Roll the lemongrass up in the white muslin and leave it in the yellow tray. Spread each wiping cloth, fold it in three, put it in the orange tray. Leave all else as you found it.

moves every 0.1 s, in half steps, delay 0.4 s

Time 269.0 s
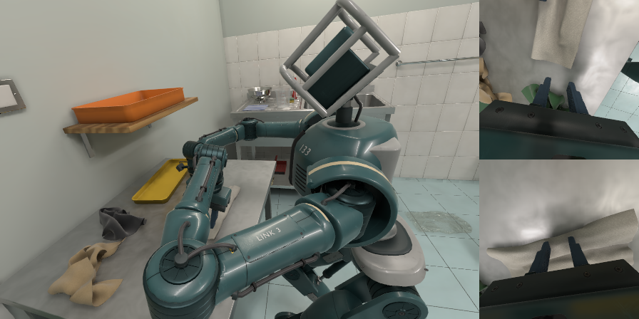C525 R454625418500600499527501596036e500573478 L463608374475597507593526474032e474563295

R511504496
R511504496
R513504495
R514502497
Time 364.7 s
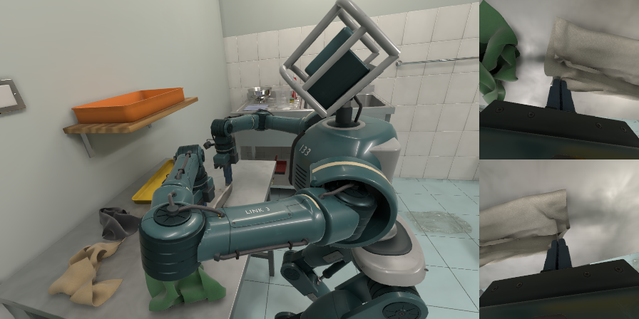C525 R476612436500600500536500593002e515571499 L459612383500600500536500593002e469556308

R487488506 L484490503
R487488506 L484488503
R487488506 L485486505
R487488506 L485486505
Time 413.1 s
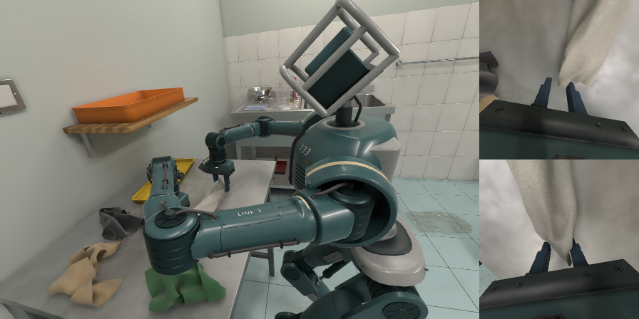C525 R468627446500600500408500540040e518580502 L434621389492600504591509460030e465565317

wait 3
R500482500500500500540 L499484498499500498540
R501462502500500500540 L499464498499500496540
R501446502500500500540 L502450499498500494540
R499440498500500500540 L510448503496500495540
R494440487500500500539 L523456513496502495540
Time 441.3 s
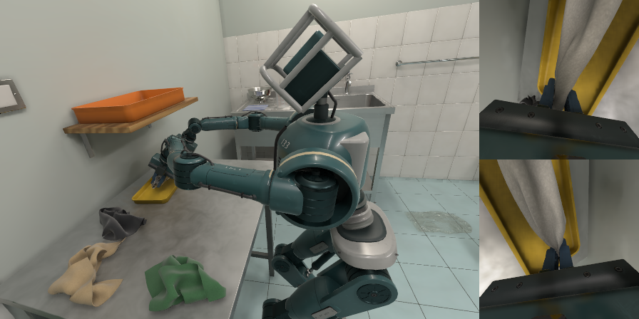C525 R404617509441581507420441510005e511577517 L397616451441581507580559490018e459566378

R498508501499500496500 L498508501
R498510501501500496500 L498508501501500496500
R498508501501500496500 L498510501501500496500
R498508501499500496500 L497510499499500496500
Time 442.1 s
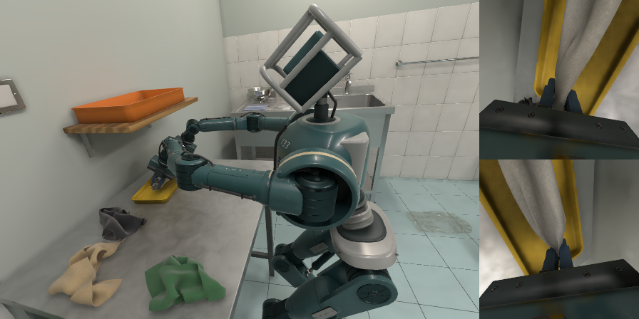C525 R404620509445583507417445510005e508578515 L396619451446584507583555490018e460569380

R496510499498500494500 L496510501499500496500
R496510499 L494508502500500494500
R494508500501500496500 L494508500
R494510502501500496500 L496510499499500496500
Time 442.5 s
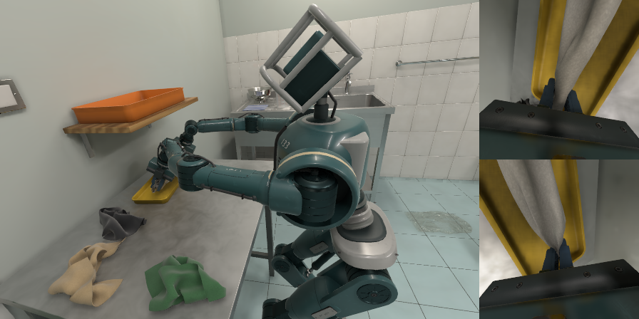C525 R403622509448585506415448510005e506578513 L396621451448585506585552491018e461570382

R496508501501500496500 L496510501499500496500
R496508501499500496500 L496508501499500496500
R496506501 L496508501
R498506501499500498500 L498510501499502498500
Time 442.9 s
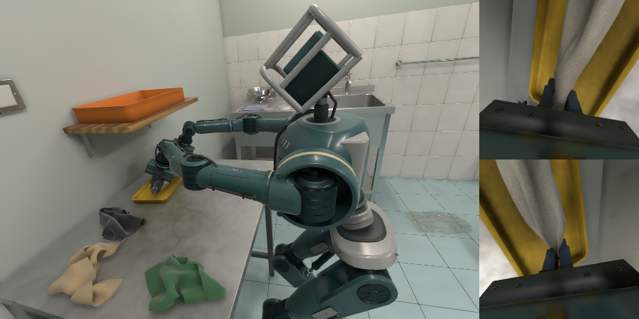C525 R402624509451587506414451511005e503578510 L395623451451587506587549490018e462571385

R498504501
L500510500499500498500
hold
L500508500
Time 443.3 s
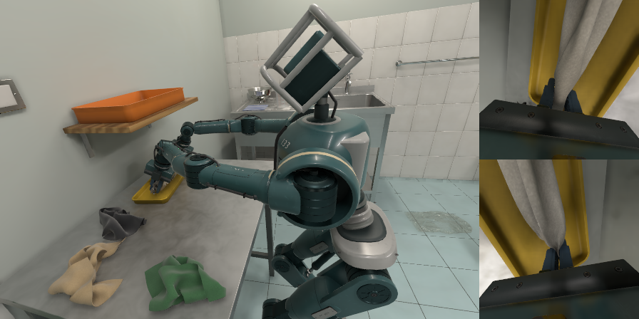C525 R401625509453588505413453511005e502578508 L394623451453588505587548490018e463572387

hold
hold
hold
hold
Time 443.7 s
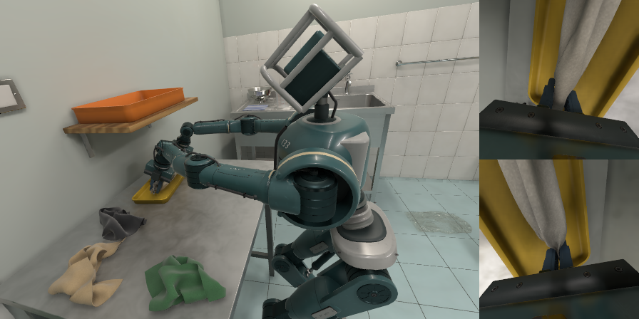C525 R401625509453588506412453511005e502578508 L394624452453588505588547490018e464572388

hold
hold
hold
hold
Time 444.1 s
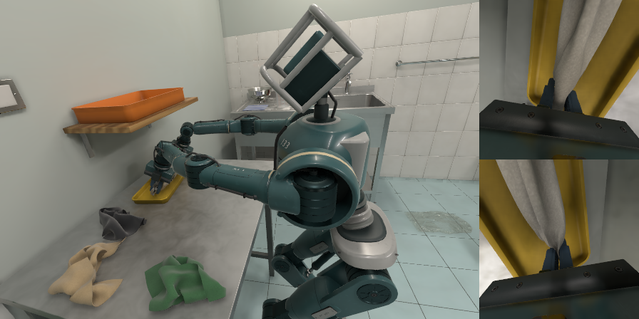C525 R401625509453588506412453511005e502578508 L394624452453588505588547490018e464572388

R498498501500500500523 L500496500499500498518
R498494501 L500492500
R500494500 L500494500500500500500
hold
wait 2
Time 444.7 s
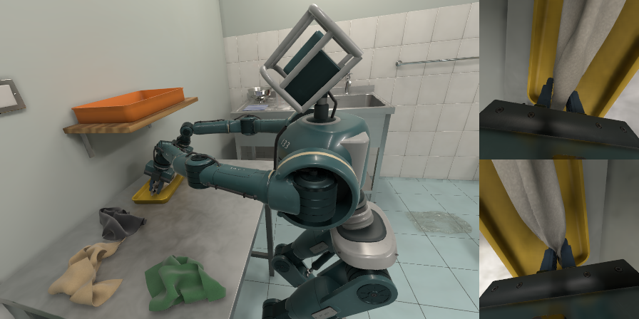C525 R401625509453588506412453511019e502578508 L394624451454589505588546490032e464572388

hold
hold
hold
hold
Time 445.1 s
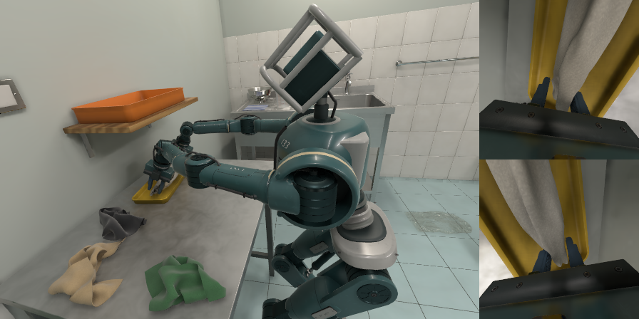C525 R401624509453588506412453511028e502578508 L394624451454589505588546490036e464572388

hold
hold
hold
hold
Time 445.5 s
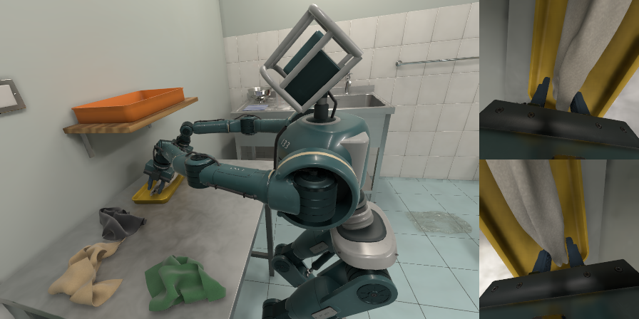C525 R401624509453588506412453511028e502578508 L394624451454589505588546490036e464572388

hold
hold
hold
hold
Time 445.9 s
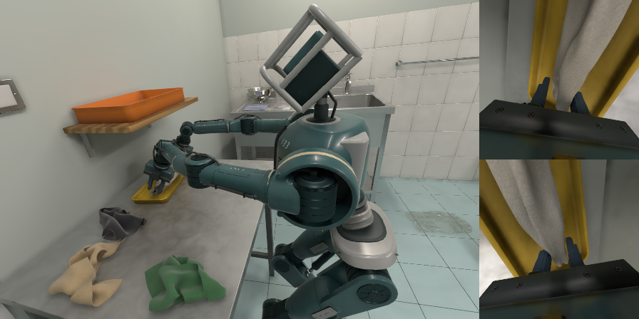C525 R401624509453588506412453511028e502578508 L394624451454589505588546490036e464572388

hold
hold
hold
hold
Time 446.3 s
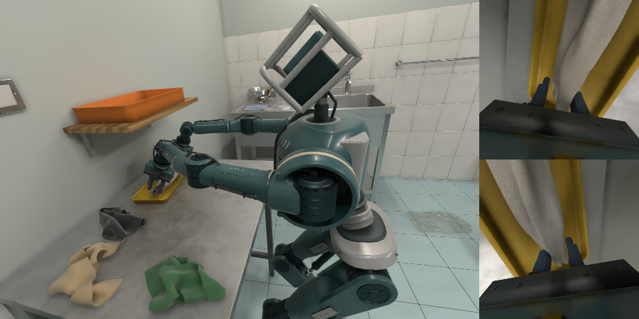C525 R401624509453588506412453511028e502578508 L394624451454589505588546490036e464572388

hold
hold
hold
hold
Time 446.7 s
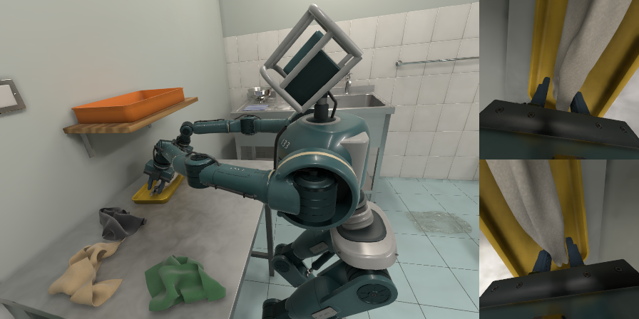C525 R401624509453588506412453511028e502578508 L394624451454589505588546490036e464572388

hold
hold
hold
hold
hold
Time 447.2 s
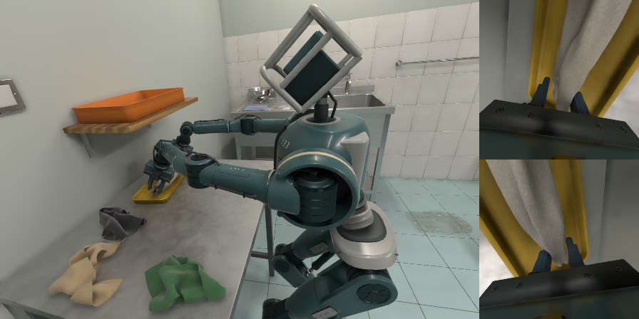C525 R401624509453588506412453511028e502578508 L394624451454589505588546490036e464572388

hold
R500498500500500500518 L500498500500500500510
R503494501501498502500 L502492499501500504500
R506488500502498506500 L506486498501500508500
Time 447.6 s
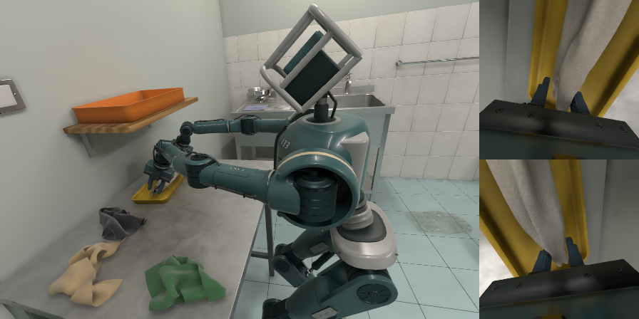C525 R401624509453588506412453511028e502578508 L394624451454589505588546490036e464572388

R509482501501500510500 L509480495501500510500
R513476500502500512500 L513476495501502510500e483476462
R517472501502500512500e537490534 L514472493501500510500
R520470497502500512500 L519470494501500510500
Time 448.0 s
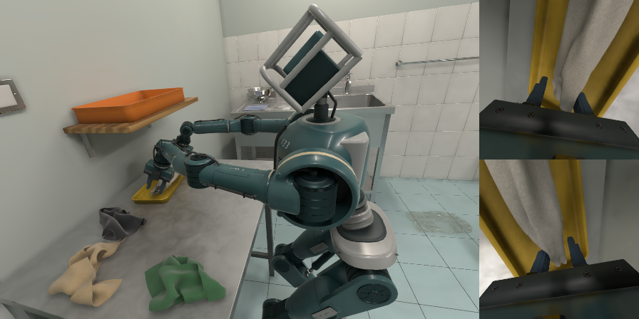C525 R401624510452588506413452510042e503578509 L394622451452588506587548490046e462571385

R524470496501500510500 L521470493501500508500
R526472495501500508500 L523474492500500506500
R530476496 L527478493
R534482495 L533484491499500498500
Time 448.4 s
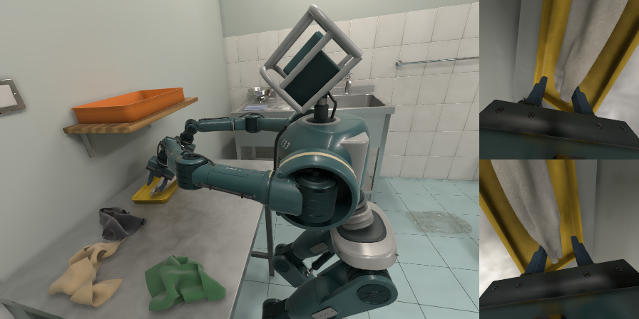C525 R404618510445583507417444510046e510576516 L397617450445583506583555490046e459566378

R534486495 L531488492
R532488495499500498500 L531488492501500496500
R526490495 L525490493
R518494496499500498500 L518494496
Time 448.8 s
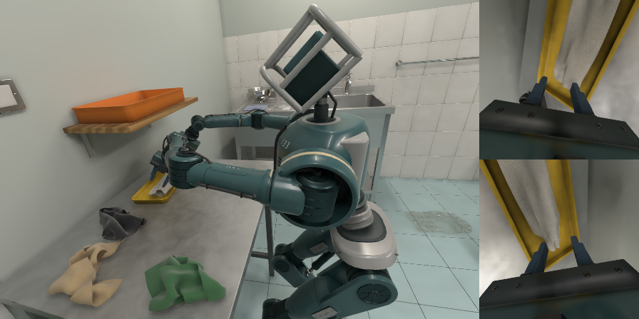C525 R410613509441580507420440509046e517575522 L403612449442581507581558490046e457562373

R510496499 L510498499499500498500
hold
R500500500
hold
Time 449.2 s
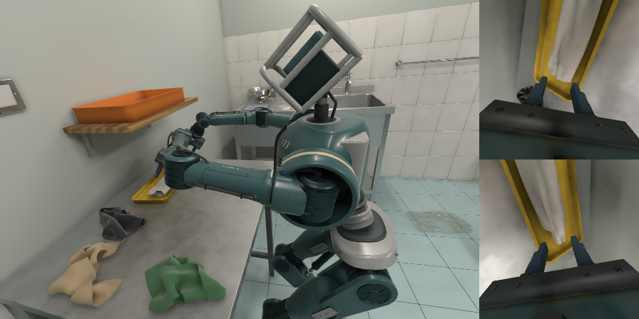C525 R416610508441581507420441510046e521575524 L409609447444582507582557490046e456560370

hold
R517498494499500496500 L506498494499502498488
R537494490498502494500 L516494484499504498500
R555490488499506492500 L523490473499504496500
R562490483499506490500 L526490470498504494500
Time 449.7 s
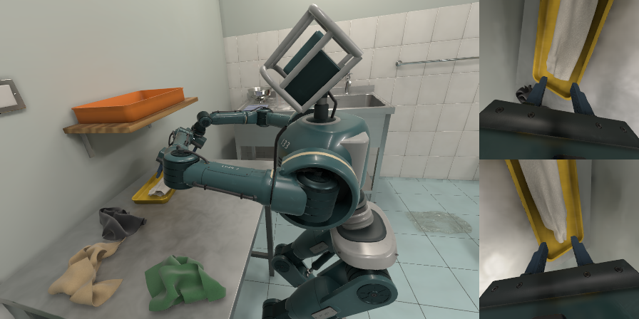C525 R417610508442581507420441510046e521574525 L409609447444583507582556490046e457560370

R571490480495506487500 L528490465498506494500
R576490480490506484500e535484516 L531490462498506494500e495484453
R569490481485502482500 L524490458499506492500
R561492481478500480500 L512492456499506492500
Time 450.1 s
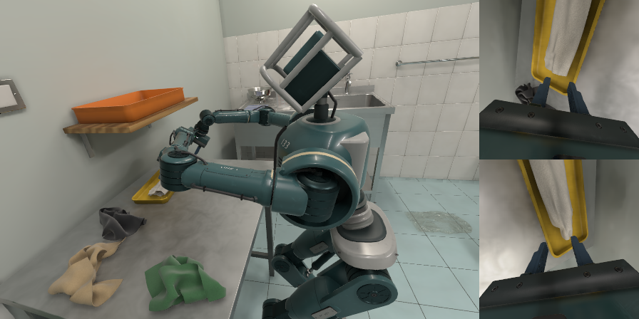C525 R426608506446583508417445512046e527573527 L413608443446584508583554488034e455559364

R556496483474498479500 L497496454497506492500
R554496484472498480500 L486498454497504491500
R556496483471498478500 L479496452497504491500
R556494483471498478500 L477498451497504492500
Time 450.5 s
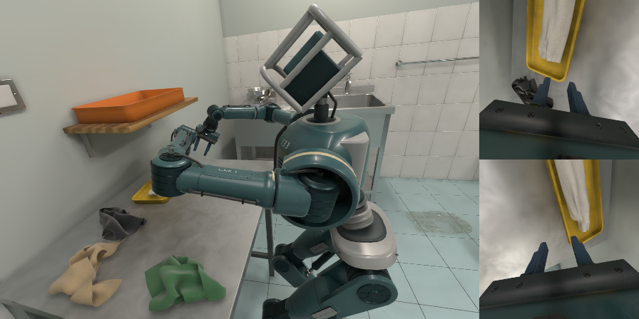C525 R441606502456590503412456518046e534571531 L419605435451587510585550484034e454556353

R554494484472498480500 L477498451497506492500
R552492484473498482500 L478498453497506492500
R548494486475498481500 L479498457497504492500
R542494488480498484500 L483498462500502494500e504494473
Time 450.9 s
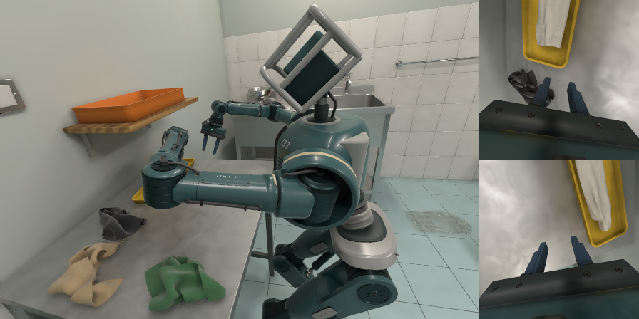C525 R453605498470594484407474525046e539571532 L416605424456590510587545480034e454557344

R533496491483498487500 L486498471499502496500e504498475
R525496492489498491500 L490498478499502496500e503498484
R513498495494500494500 L494500487e502500489
hold
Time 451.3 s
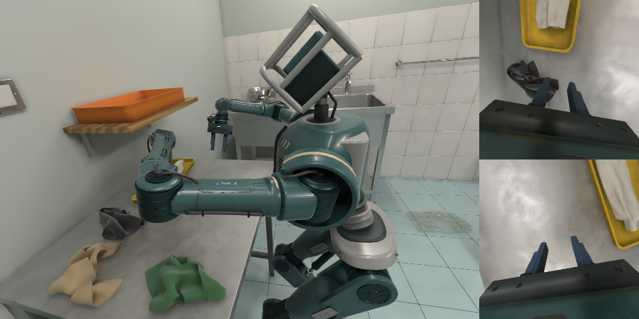C525 R464604495483592466404493527046e544572534 L411604415462592510589539476034e455557336

hold
hold
L499502503502496499494
L495504504506490500500
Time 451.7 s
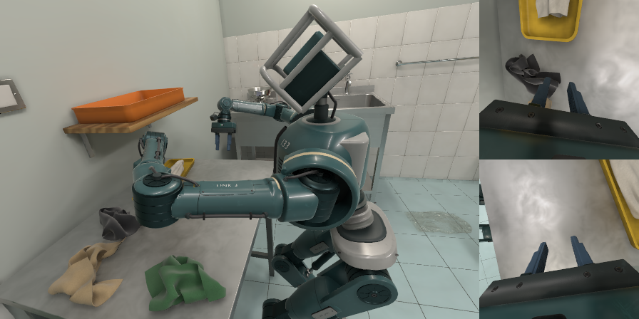C525 R468603494489591459404500527046e545572534 L409604410464593510589537475034e455557334

L493506504509484501500
L491508505511482501500
L489508506511480501500
L487508506513478500500
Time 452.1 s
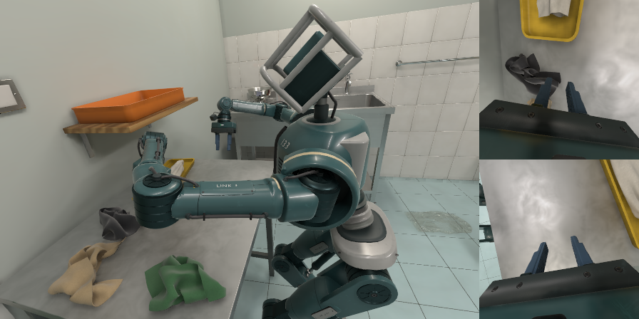C525 R468603494489591459404501527046e545572534 L409604411464593511590538479028e455558334

L488508508515474501500
L486508509515472501500
L486510507515472501500
L484510508517470501500
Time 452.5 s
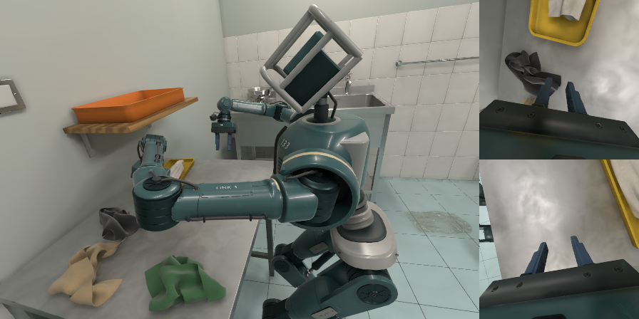C525 R468603494489591459404501527046e545572534 L407606412462592513592539495028e454560335

L486510507517470501500
L486510507515470501500
L486512507517470501500
L484510508517470501500e499504504
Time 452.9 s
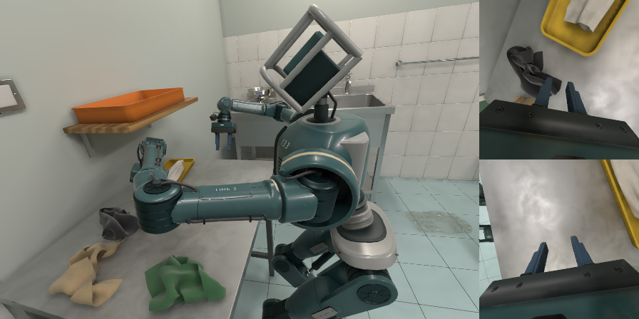C525 R468603494489591459404501527046e545572534 L404608414458590515590539520028e454562335

L484510508517470501500
L486510509515470501500
L486512509517470501500
L484510508517470501500
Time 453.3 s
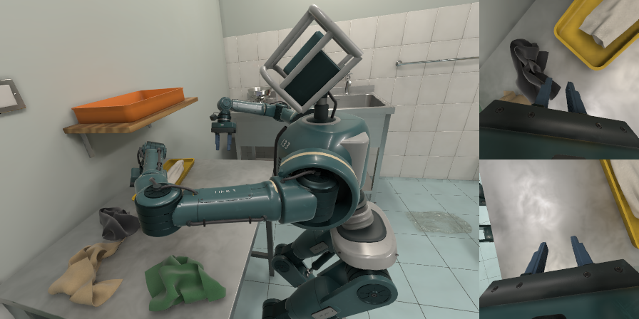C525 R468603494489591459404501527046e545572534 L400611415454588516583535544028e454564337

L483510506517472501500
L484512508515472501500
L475514508516470499500
L467516509518470496500
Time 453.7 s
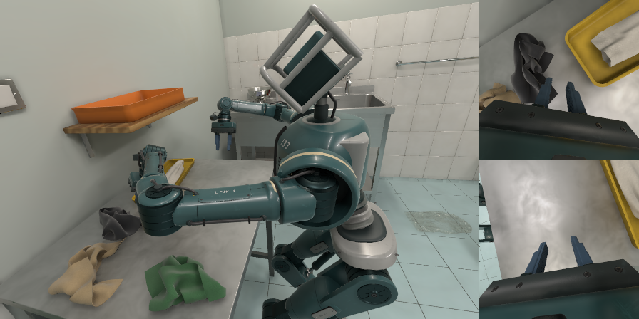C525 R468603494489591459404501527046e545572534 L397613417450585516570529566028e453566339

L458518508518472496500
L458518508516474497500
L460518507516476497500
L465514508514478497500
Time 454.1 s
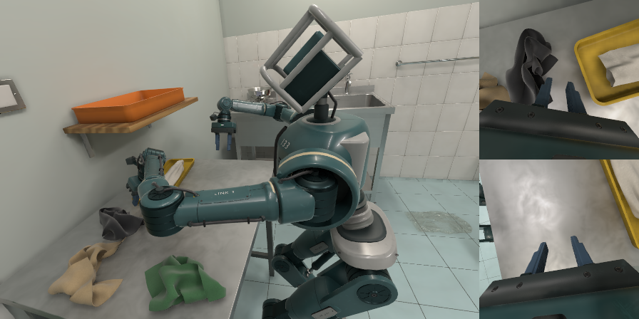C525 R468603494489591459404501527046e545572534 L392616419448584515554519582028e453570343

L471512508511480496500
L475512507509484497500e502504525
L479510505510488499500e501502516
L484506503508490499500
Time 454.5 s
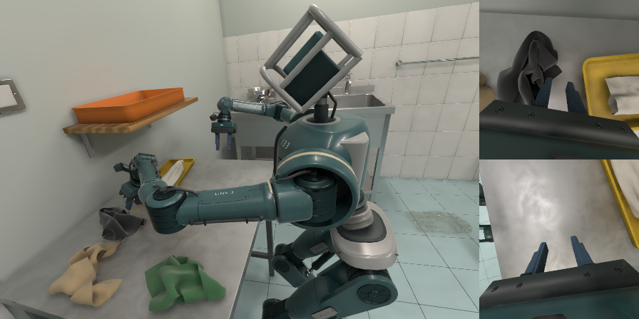C525 R468603494489591459404501527046e545572534 L383619420448584515538508592028e453573349

L492504501
hold
hold
L500500500
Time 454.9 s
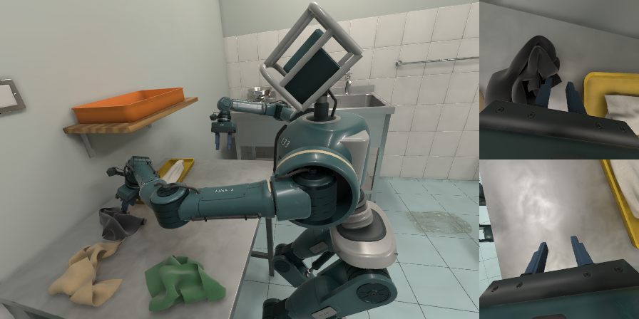C525 R468603494489591459404500527046e545571534 L379621421448584515528500596028e453574353

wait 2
L496508499500498500500
L493516498
L491520499
L490518497
hold
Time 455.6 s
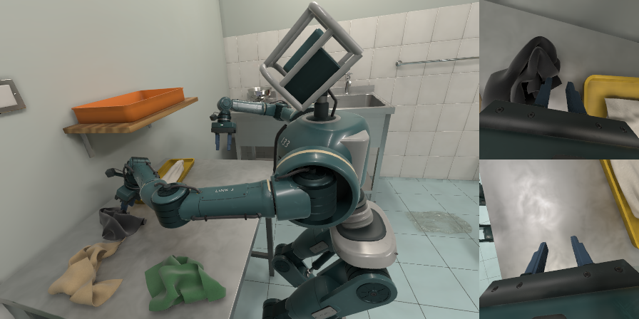C525 R468603494489591459404501527046e545571534 L378622421447584515528500596028e453575354

L499504498
L500500500
hold
hold
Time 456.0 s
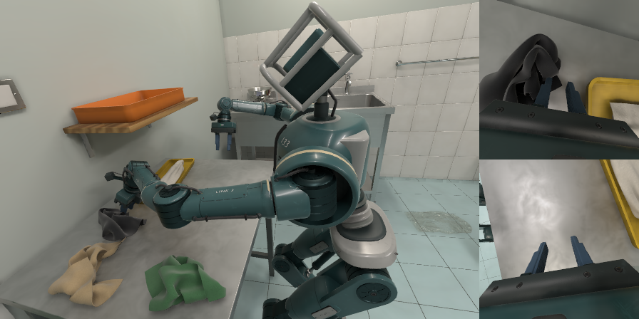C525 R468603494489591459404501527046e545571534 L376626421448584514527500596028e453576355

L500502500
hold
L500504500
L500506500
L500506500
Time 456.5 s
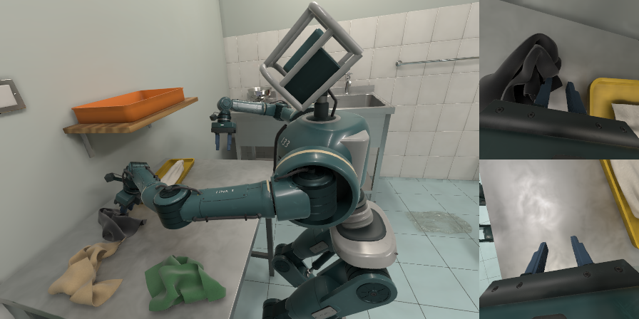C525 R468603494489591459404501527046e545571534 L376626421447584515527500596028e453577355

L500504500
hold
L500506500
hold
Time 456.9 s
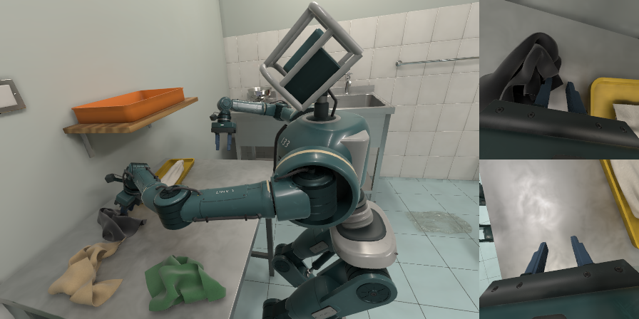C525 R468603494489591459404501527046e545571534 L376627421447584515527500596028e453577355

hold
L500506500500498500492
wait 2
L500506500501502497492
hold
L500506500499500498495
hold
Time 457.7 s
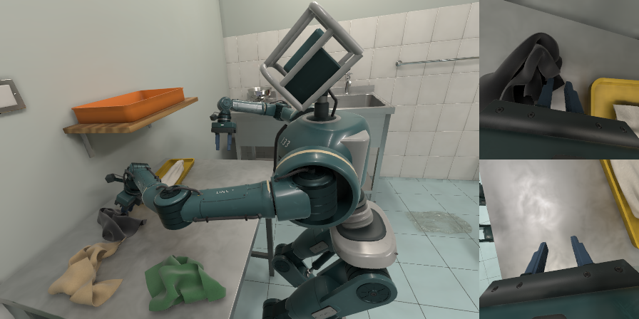C525 R468603494489591459404500527046e545571534 L376627421446583514526501597020e453577355

L500506500500500500497
hold
hold
L499508498
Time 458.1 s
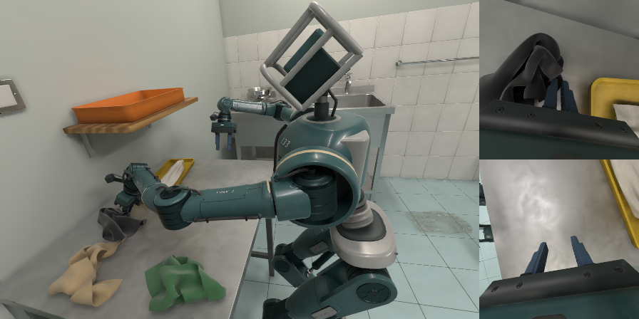C525 R468603494489591459404500527046e545571534 L376627421447584514527500596006e453577355

hold
hold
hold
hold
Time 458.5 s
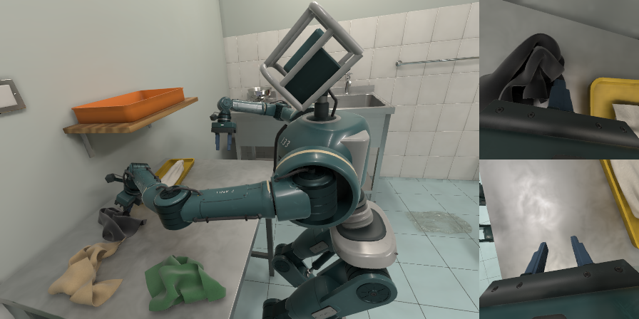C525 R468603494489591459404500527046e545571534 L376626421447583515527500596000e453577355

hold
L499506498
hold
hold
hold
L499508498
hold
hold
hold
hold
hold
L499506498
hold
hold
L499508498
hold
hold
hold
hold
L499506498
hold
hold
L499508498
hold
hold
hold
hold
hold
L499506498
hold
hold
L501508497
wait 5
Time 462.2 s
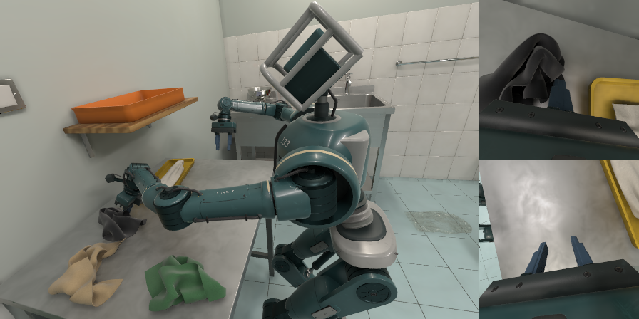C525 R468603494489591459404500527046e545571534 L376626421447583515527500596000e453577355

hold
hold
hold
hold
L499506498
hold
L499508498
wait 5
L499502498499498496500
L499496498
hold
L500496500
hold
hold
L499500498500502500532
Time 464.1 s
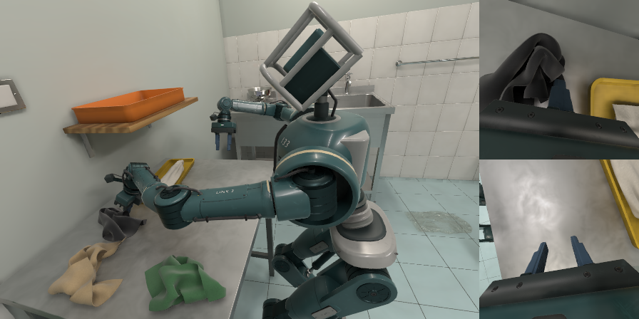C525 R468603494489591459404501527046e545572534 L376626421448584514526500597000e453577355

L496498495
L495498491
L495498491
L496498493
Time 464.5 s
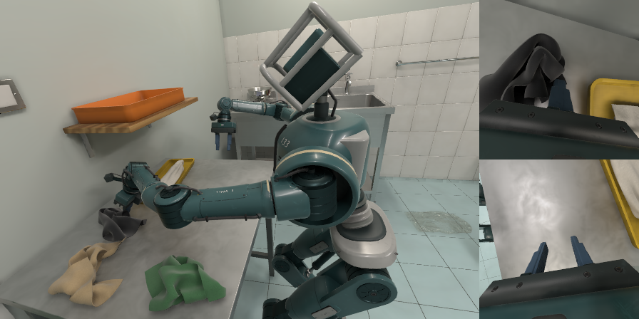C525 R468603494489591459404501527046e545571534 L376626421448584514526500597000e453577355

L496498495
hold
L499500498
hold
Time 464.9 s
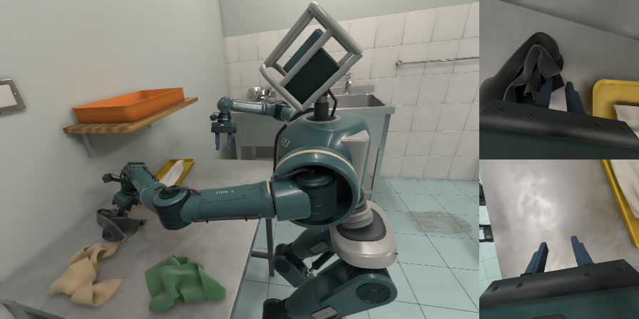C525 R468603494489591459404501527046e545571534 L375625419448584515527500596032e453577354

L500500500498502501500
hold
hold
L500502500
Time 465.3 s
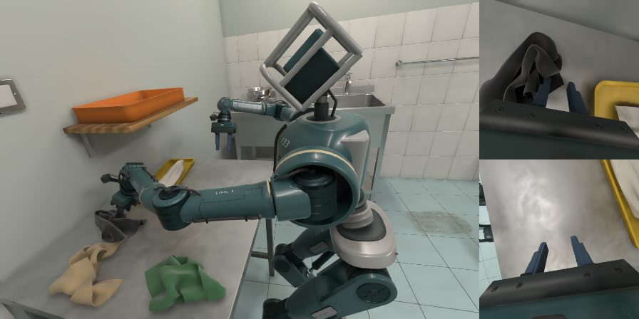C525 R468603494489591459404501527046e545571534 L375625418448584515527500596032e453577354

L500504500
L500506500
L500506500
L500506500
L500504500
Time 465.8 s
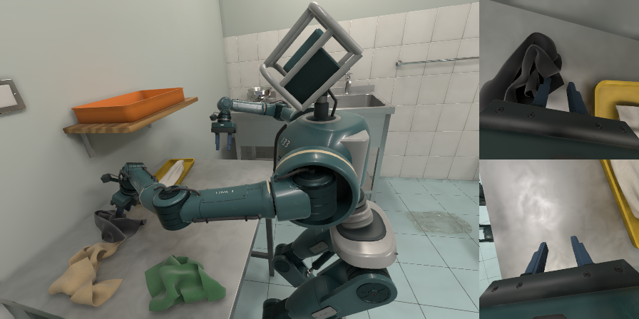C525 R468603494489591459404501527046e545571534 L375625418448584514528501596032e453577354

L500504500
L500506500
hold
hold
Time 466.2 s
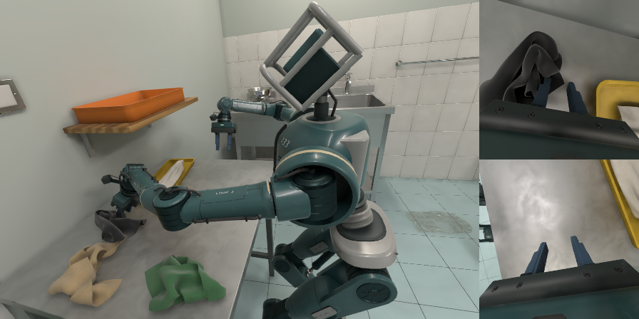C525 R468603494489591459404501527046e545571534 L375627418448584514528501596032e453577354

L500500500502498499500
L501494502
hold
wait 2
L494498496501500502492
